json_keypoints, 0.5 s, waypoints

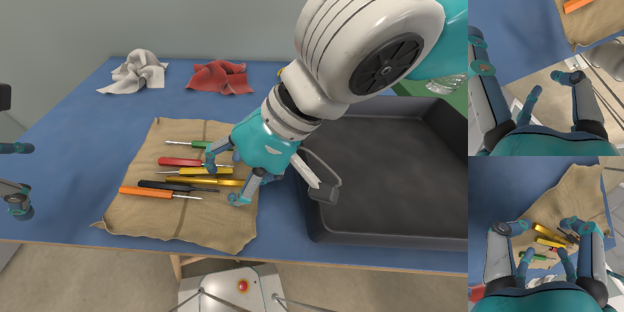R 303 -37 32, 9 40 -91, 22 89 41, 60, tips 0 -37 123, 37 0 123, 0 37 123, -37 0 123. L 259 238 78, 0 -1 -100, 13 -99 0, 24, tips 0 19 123, 96 0 108, 0 -19 124, -96 0 109. Base. Head -9 52. Camera 151 -11 278, 61 -9 -79, -15 -99 0
{"right": {"points": [293.0, -84.6, 141.5, 294.5, -72.4, 15.7, 312.0, -1.6, 48.0], "thumb": [0.0, -36.6, 122.9], "index": [36.5, 0.0, 122.9], "middle": [0.0, 36.6, 123.0], "ring": [-37.0, 0.0, 122.9]}, "left": {"points": [258.9, 238.7, 198.5, 261.5, 216.2, 78.6, 255.7, 260.0, 78.4], "thumb": [0.0, 18.9, 123.2], "index": [96.2, 0.0, 108.3], "middle": [0.0, -18.6, 123.5], "ring": [-95.6, 0.0, 109.2]}, "base": [0.0, 0.0, 0.000], "head": [-0.150, 0.902]}

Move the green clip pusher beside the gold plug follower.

{"right": {"points": [295.3, -68.7, 141.5, 296.9, -56.6, 15.7, 314.3, 14.2, 47.9], "thumb": [0.0, -36.7, 122.9], "index": [36.6, 0.0, 122.9], "middle": [0.0, 36.7, 122.9], "ring": [-37.1, 0.0, 122.8]}, "left": {"points": [259.2, 238.2, 199.2, 261.7, 215.6, 79.3, 255.9, 259.5, 79.1], "thumb": [0.0, 20.0, 123.4], "index": [96.5, 0.0, 108.1], "middle": [0.0, -18.5, 123.5], "ring": [-96.4, 0.0, 108.7]}, "base": [-0.8, 0.0, 0.000]}
